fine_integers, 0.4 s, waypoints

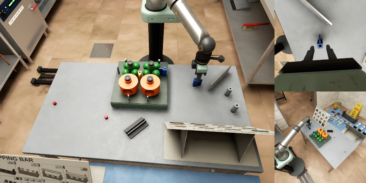R 684 256 84, 0 0 -100, 100 0 0, 42. Base. Camera 1370 47 912, -56 -11 -82, -10 99 -7
68401,25626,8397,-22197,-22213,-81,4208,0,0,0

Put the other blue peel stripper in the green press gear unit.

68371,25621,4362,-22189,-22214,-82,4207,2,-7,1
